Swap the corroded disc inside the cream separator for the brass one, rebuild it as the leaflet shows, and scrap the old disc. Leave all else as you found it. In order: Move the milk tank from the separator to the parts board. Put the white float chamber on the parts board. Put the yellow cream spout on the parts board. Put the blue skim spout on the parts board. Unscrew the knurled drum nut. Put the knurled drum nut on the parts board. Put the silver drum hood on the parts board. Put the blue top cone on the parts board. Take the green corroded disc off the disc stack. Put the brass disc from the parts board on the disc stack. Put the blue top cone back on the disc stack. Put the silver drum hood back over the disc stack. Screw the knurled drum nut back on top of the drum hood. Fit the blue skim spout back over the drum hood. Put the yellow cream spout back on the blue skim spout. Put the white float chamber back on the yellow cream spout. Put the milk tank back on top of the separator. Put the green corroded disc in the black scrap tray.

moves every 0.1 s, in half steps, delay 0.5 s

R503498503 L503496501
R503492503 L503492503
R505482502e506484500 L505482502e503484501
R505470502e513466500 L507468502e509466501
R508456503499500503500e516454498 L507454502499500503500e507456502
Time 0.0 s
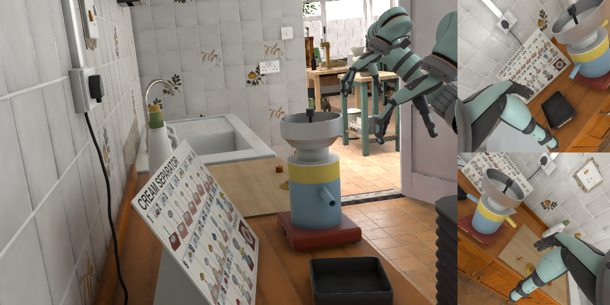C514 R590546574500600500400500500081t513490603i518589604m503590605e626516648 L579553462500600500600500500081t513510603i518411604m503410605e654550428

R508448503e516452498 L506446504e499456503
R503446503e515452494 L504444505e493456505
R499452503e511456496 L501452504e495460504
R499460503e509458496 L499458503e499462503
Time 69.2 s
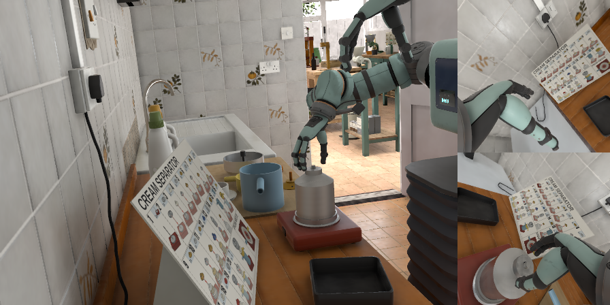C514 R544581522499600500416500446053t513507605i520573605m505572606e568555607 L555515426500600500599500512081t513510603i518411604m503410605e637509403

Rt500504500i500495500m500494500
Rt500499500i500495500m500499500
Rt500500499i500499500m500498499
Rt500509498i499497499m500495498
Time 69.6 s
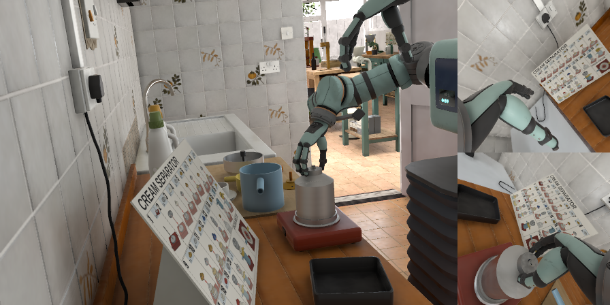C514 R544584522500600500416500446041t513513605i520566605m505566606e569558608 L555515426500600500599500512081t513510603i518411604m503410605e637509403

Rt501519496i499494498m500491497
Rt502524495i499490498m500489497
Rt502522495
Ri499489498m500488496
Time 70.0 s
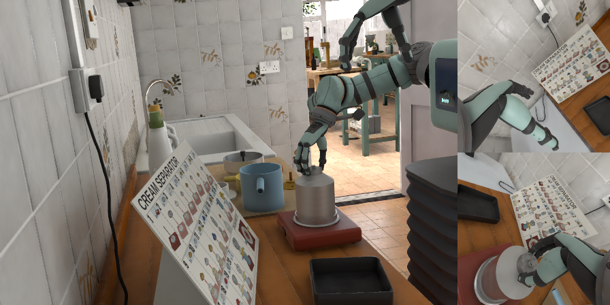C514 R544584522500600500416500446036t513513605i520562606m505562606e569558608 L555515426500600500599500512081t513510603i518411604m503410605e637509403

R501494502
R501480502m499488496
R503462503
R503440503
R503422503
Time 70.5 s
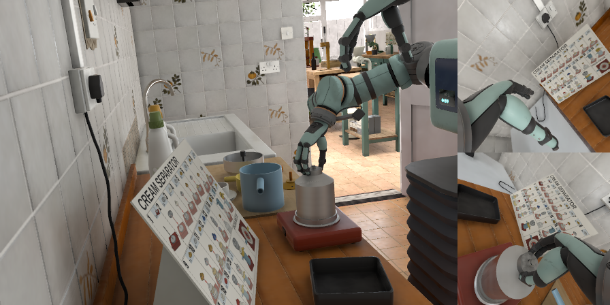C514 R544584522500600500416500446033t513516604i520562605m506562605e569558608 L555515426500600500599500512081t513510603i518411604m503410605e637509404

R503414501
R503410501
R503410503e489440489
R501416504
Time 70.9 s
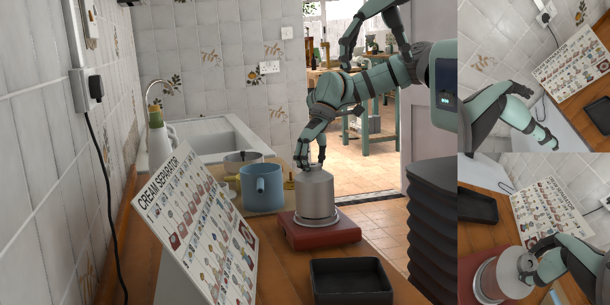C514 R544580522500600500416500446033t513516604i520561605m505561605e568555607 L555515426500600500599500512081t513510603i518411604m503410605e637509404

R495430508500502500500
R485448516500504500500
R469468527500506500500
R453486539500510500500
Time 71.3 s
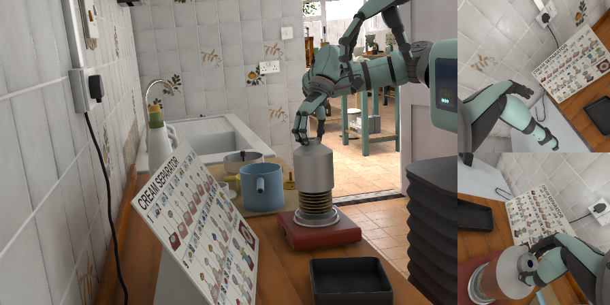C514 R544562522500600500416500446033t513516604i520561605m505561605e564542606 L555515426500600500599500512081t513510603i518411604m503410605e637509403

R436498552500512500500
R425504561498514501500e507526523
R420512565501516502500
R420516565501518502500
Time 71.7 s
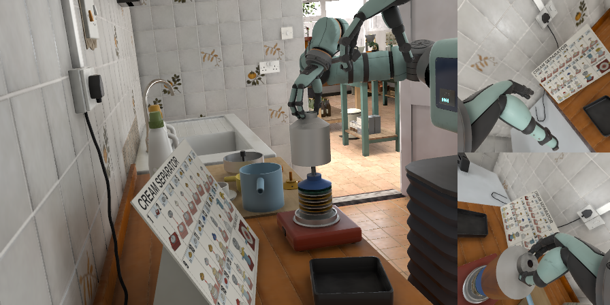C514 R543548524500600500415500448033t513516604i520561605m505561605e563531606 L555515426500600500599500512081t513510603i518411604m503410605e637509403

R419520563501518502500
R421524562501516502500
R421526562501516502500
R421528562501516502500
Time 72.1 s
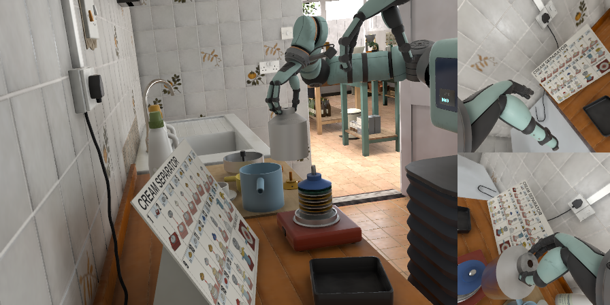C514 R529547534501600500411500455033t513516604i520561605m505561605e565533611 L555515426500600500599500512081t513510603i518411604m503410605e637509403

R423532561501516502500
R425540561501516502500
R432554553501514502500
R444568545501512502500
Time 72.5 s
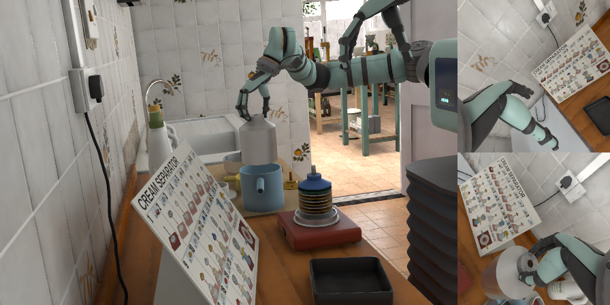C514 R511552547500600500406501467033t513516604i520561605m505561605e566537615 L555515426500600500599500512081t513510603i518411604m503410605e637509403

R459582533501510502500
R471592524501508502500
R480586516
R486574514501502502500
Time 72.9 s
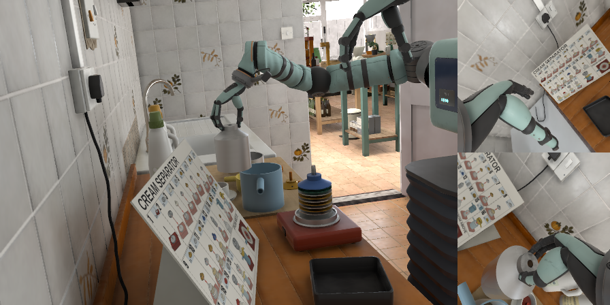C514 R493560561501600500402501478033t513516604i520561605m505561605e566540614 L555515426500600500599500512081t513510603i518411604m503410605e637509403

R494556507
R500538504
R503528501
R503520501
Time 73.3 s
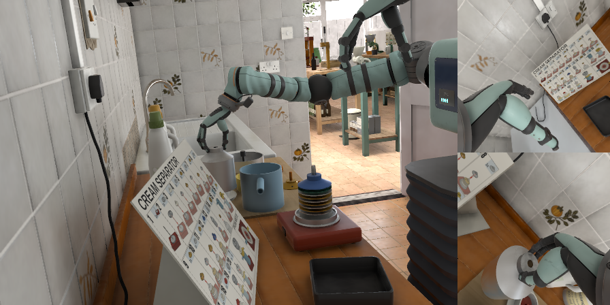C514 R483577568501600501401501486033t513516604i520561605m505561605e567547611 L555515426500600500599500512081t513510603i518411604m503410605e637509403

R503510501
hold
hold
hold
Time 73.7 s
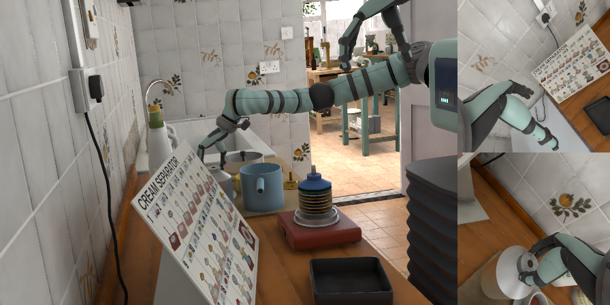C514 R480591570501600501401501487033t513516604i520561605m505561605e568553610 L555515426500600500599500512081t513510603i518411604m503410605e637509403

R503500501t500511498i499495499m500494499
R503504501t499500500i500499500m500499500
Rt500499500i500501500m500501500
R503496503t500499500i500502500m500502500
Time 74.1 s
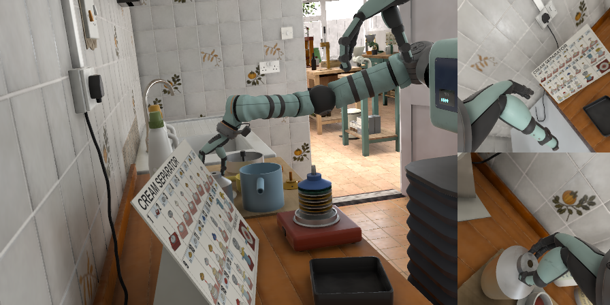C514 R480594570500600501401501487033t513516604i520561605m505561605e568554609 L555515426500600500599500512081t513510603i518411604m503410605e637509403

R503494503t500499500i500503500m500503500
R503488501t500498500i500503500m500503500
R506472500t500492500i500508500m500508500
R511460496t500498500i500503500m500503500
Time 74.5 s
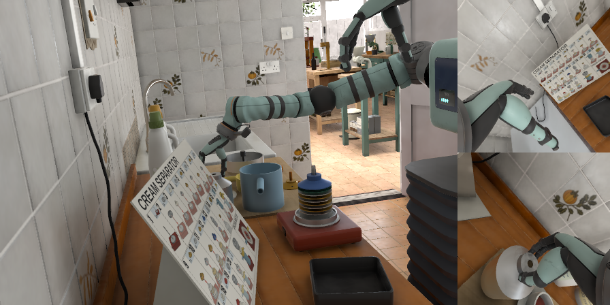C514 R480595570500600501401501487035t512514604i520561605m505562606e568554609 L555515426500600500599500512081t513510603i518411604m503410605e637509403

R530460482498496501500t500497500i500504500m500504500
R550464468498490501500
R567472456500486500500
R579478444500484500500
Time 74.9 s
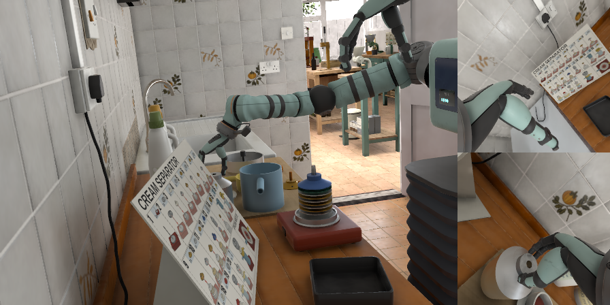C514 R480594570500600501401501487039t512513604i520564605m505564606e568554609 L555515426500600500599500512081t513510603i518411604m503410605e637509403

R586480440499484498500
R588480439499484498500
R588480439499482498500
R587480437499482498500
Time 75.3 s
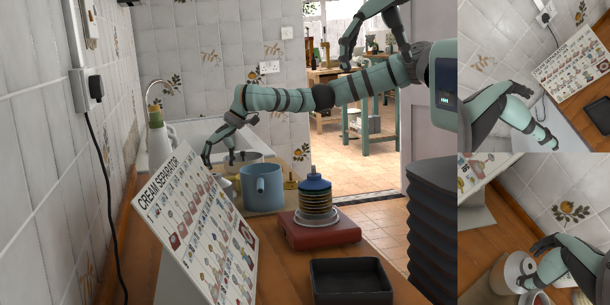C514 R488586565500600501402500482048t512509605i520569605m505570606e569553613 L555515426500600500599500512081t513510603i518411604m503410605e637509403

R588480439499484498500
R588480439499484498500
R588480439499482498500
R588480439499482498500
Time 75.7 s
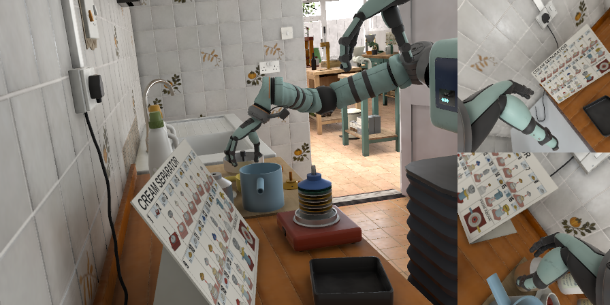C514 R506582551499600501404499471049t512508605i520570605m505570606e571556617 L555515426500600500599500512081t513510603i518411604m503410605e637509403

R582482441499484498500
R575484448499486498500
R556490462500488500500
R536500478500492500500
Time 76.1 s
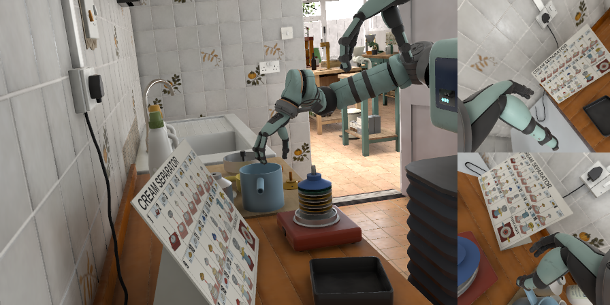C514 R524578537499600500409499459049t512508605i520570605m505570606e570556615 L555515426500600500599500512081t513510603i518411604m503410605e637509403

R520514490
R508524499
R503518501
hold
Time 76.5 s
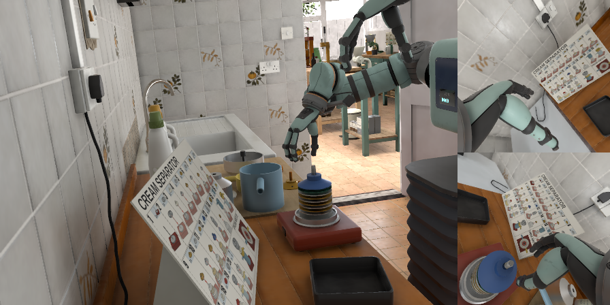C514 R541575525499600500414500449049t512508605i520570605m505570606e568554609 L555515426500600500599500512081t513510603i518411604m503410605e637509403

hold
hold
R503514503
R503530503497500499500t500504500i500497500m500497500
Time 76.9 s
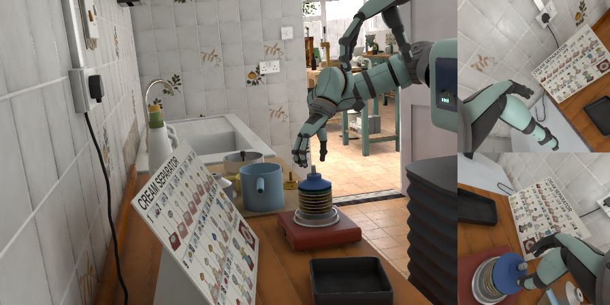C514 R544579523499600501415500447049t512508605i520570605m505570606e568556607 L555515426500600500599500512081t513510603i518411604m503410605e637509403

R503534503t500506500i500495500m500494500
R503532503
R503518503t500505500i500495500m500494500
R503504501t500504500i500495500m500494500
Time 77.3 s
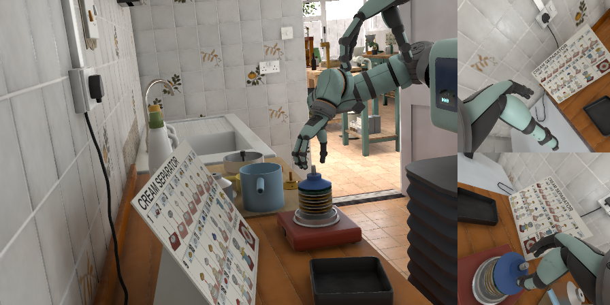C514 R544580522499600500415500447049t512508605i520570605m505570606e568557606 L555515426500600500599500512081t513510603i518411604m503410605e637509403

Rt500504500i500495500m500494500
Rt500504500i500494500m500494500
Rt500504500i500494500
Rt500499500i500494500m500499499
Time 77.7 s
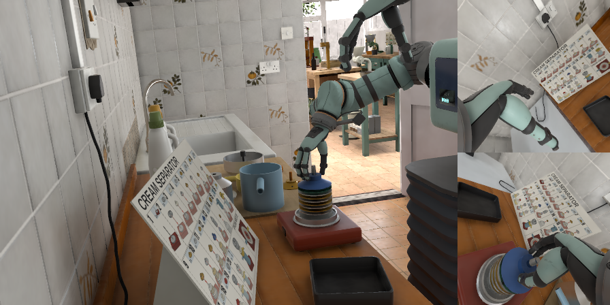C514 R544587523500600500415500447039t512513605i520565605m505565606e571562607 L555515426500600500599500512081t513510603i518411604m503410605e637509403

Rt500504499i499498499m500496498
Rt501511498i499496499m500493498
Rt502518496i499493498m500491497
Rt501512498i499495499m500494498
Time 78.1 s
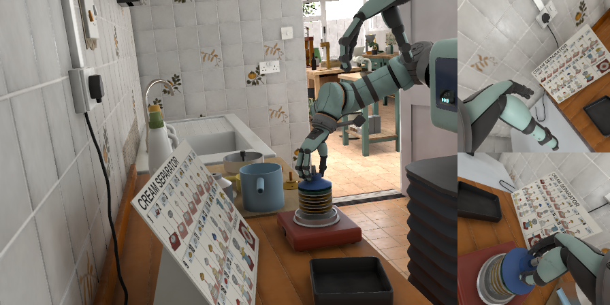C514 R544587522500600500415500447031t513517605i520559606m505560606e571563607 L555515426500600500599500512081t513510603i518411604m503410605e637509403

Rm500493498
Ri499494499
R501494504
R501480504
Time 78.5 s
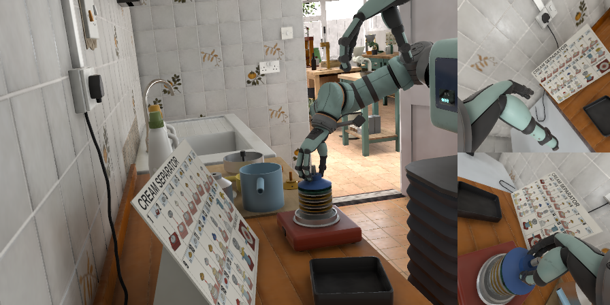C514 R544588522500600500415500447029t513517605i520558605m505559605e571563607 L555515426500600500599500512081t513510603i518411604m503410605e637509403

R503462503
R503444503
R501432504t500512497i499494498
R502436512t501514497i499493498m499492497
R502450523t501516496m499491497
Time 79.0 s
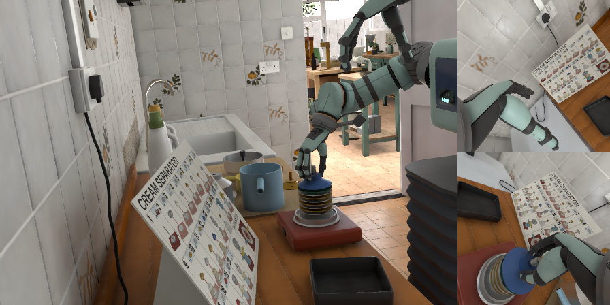C514 R544587522500600500415500447028t513518605i520558606m506559606e571562608 L555515426500600500599500512081t513510603i518411604m503410605e637509403

R498468541500498500500i499493498
R495486562e515502550
R494498581e526514569
R494506596500498500500e538514584
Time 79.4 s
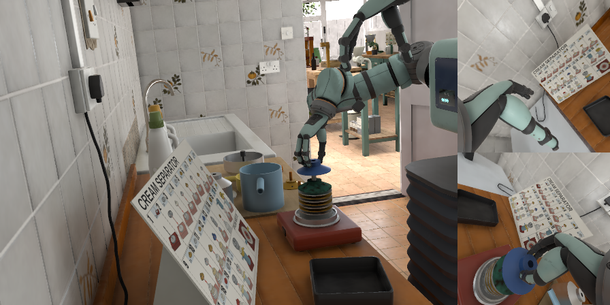C514 R544577523500600499415500447028t513518605i520558606m506559606e568555607 L555515426500600500599500512081t513510603i518411604m503410605e637509403

R494512603e549512590
R495516605502498499500e558514585
R494520603501498497500e565518580
R494522603499498498500
